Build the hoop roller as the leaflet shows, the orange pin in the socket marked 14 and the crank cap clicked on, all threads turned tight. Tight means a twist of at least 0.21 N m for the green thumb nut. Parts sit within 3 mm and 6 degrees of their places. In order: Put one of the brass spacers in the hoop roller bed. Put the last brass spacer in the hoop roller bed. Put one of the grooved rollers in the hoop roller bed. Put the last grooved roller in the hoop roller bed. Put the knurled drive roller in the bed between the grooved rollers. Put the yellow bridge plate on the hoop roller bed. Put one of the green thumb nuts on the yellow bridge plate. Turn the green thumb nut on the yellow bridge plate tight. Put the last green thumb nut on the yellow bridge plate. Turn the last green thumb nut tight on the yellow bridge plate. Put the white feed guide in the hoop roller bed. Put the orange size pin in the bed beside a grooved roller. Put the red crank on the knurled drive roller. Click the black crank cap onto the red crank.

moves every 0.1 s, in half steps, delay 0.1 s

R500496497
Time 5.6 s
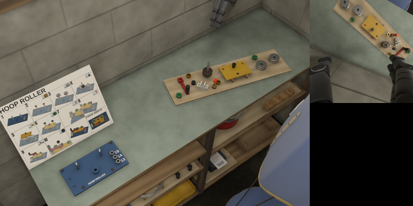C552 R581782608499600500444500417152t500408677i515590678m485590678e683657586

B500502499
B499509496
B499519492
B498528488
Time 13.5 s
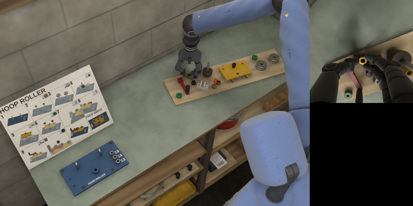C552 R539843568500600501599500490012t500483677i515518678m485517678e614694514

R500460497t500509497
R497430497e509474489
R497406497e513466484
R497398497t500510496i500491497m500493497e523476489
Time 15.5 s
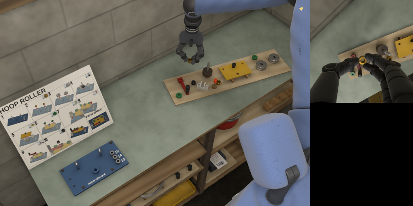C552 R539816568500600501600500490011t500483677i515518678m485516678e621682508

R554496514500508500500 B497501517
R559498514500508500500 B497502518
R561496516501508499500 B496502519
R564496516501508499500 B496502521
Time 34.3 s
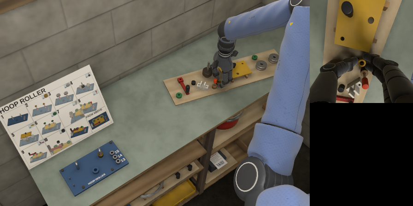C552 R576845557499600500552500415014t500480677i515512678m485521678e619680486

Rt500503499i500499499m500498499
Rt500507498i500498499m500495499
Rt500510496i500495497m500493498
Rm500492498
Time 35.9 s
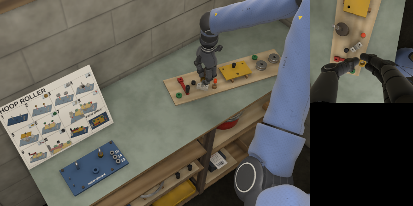C552 R550820538499600500552501415008t500483676i515505676m485521678e617665477

R390496418m500491497
R390498418
R390500418
R389500416497498500500
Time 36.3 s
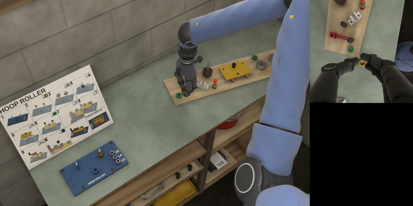C552 R527820521499600500552501415008t500483676i515506677m485521678e609667482

R389498419
R390498418
R391498416
R391498416
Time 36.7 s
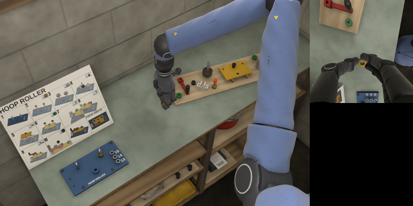C552 R504820504500600500553500415008t500483676i515506677m485521678e596674489

R393498418
R399498423
R410498429
R421496437
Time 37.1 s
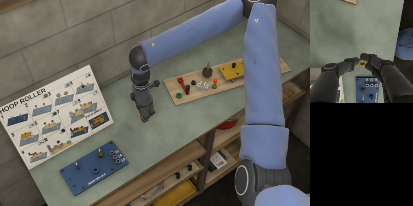C552 R482820488500600500553500415008t500483676i515506677m485521678e579684496

R438496452
R448496459e450554518
R453498462e455554517
R453498462
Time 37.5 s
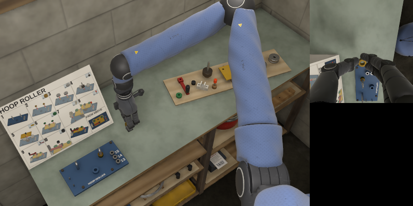C552 R467820477500600500553500415008t500483676i515506677m485521678e566694500

R451496462
R451496462e438486486
R453496462e435456471
R453496462t500507498i500499500m500489496e431438459
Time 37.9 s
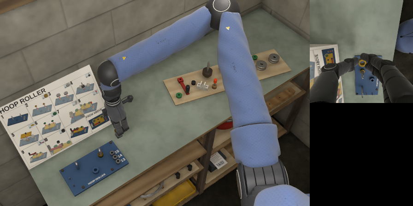C552 R457820469500600500553500415008t500483676i515506677m485521678e554696499

R445494456t500508497i500498499m500488496e424446457
R434494447e418466460
R427496443m500488496
R417498439
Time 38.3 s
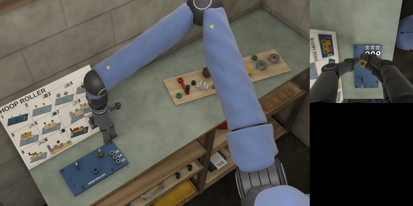C552 R445820460500600500553500415008t500483676i515505676m485521678e537683490

R410496432
R407498429499498501500
R410502429
R434512447e428518467
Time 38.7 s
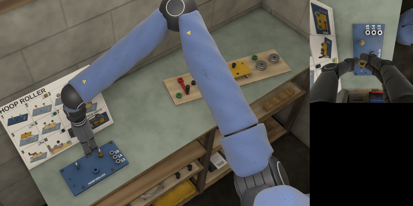C552 R426820447501600499553499415007t500483676i515505676m485521678e516679478

R468522473e462532496
R492520494e486530508
Rt500507498i500501501
R501498499t500505498i500502501m500489496
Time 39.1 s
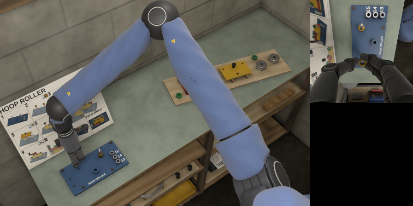C552 R417825440501600499553499415007t500483676i515505676m485521678e505682474

hold
Rt500505498
hold
R503496500
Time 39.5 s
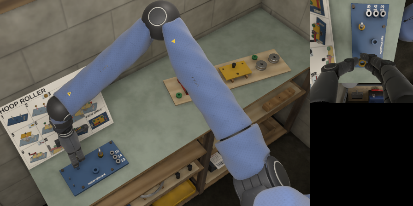C552 R417825440500600499553499416008t500482676i515506677m485521678e506682474

R506494500
hold
R504496499
hold
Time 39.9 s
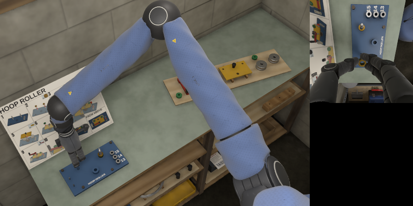C552 R417824440500600499553499415009t500482676i515506677m485521678e506682474

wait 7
R501496496
hold
hold
hold
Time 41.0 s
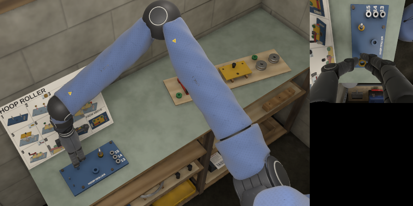C552 R417825440500600499553499415009t500482676i515506677m485521678e506682474

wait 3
R500502500
R497510503
R497518503
R500520500499500501500
R501522499
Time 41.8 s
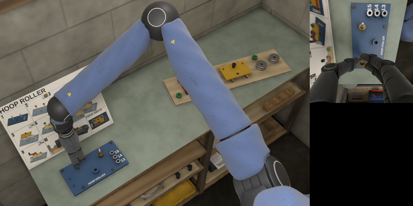C552 R416827440500600499553499415009t500482676i515506677m485521678e505684474

R503522497
R503522497
R501520499
R501524499
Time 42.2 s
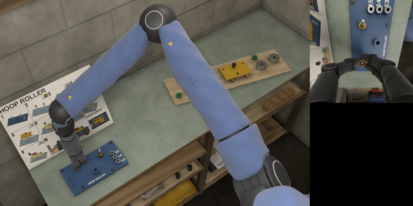C552 R416833440500600498553499415009t500482676i515506677m485521678e503686475

R501532499
R501534499
R501528499
R504520499
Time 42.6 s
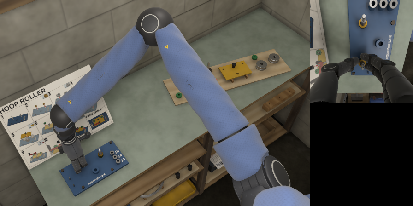C552 R416840440500600498553499415009t500482676i515506677m485521678e500690475

R503512497
R501504499
Rt500504498m500491497
Rt500505498
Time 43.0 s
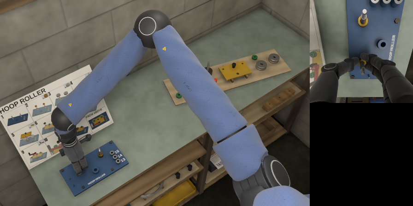C552 R416843440499600498553499415009t500482676i515506677m485521678e499692475

hold
Rt500504499m500493498
Rt500501500m500498499
R501494499t500499500m500501500
Rt500498500i500503500m500502500
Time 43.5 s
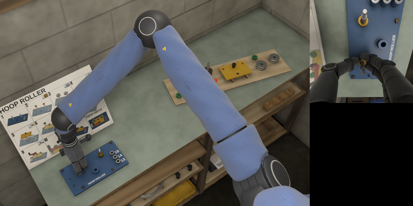C552 R416843440499600498553499415010t500482676i515506677m485522678e499691475

R503490497t500497500i500504500m500503500
R503476497t500496500i500505500m500504500
R506456500t500488500i500520501m500511500
R514422509t500481500i500528501m500518500
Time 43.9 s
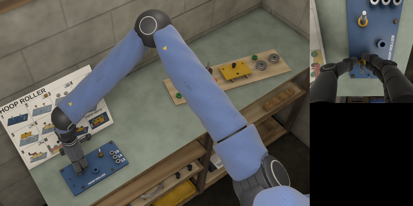C552 R416841440499600498553499415016t500478676i515510677m485525678e500691475

R531398520t500482500i500526501m500517500
R556402534501496499500t500489500i500516500m500509500
R579428548501494499500m500501500e595488547
R590460557m500499500
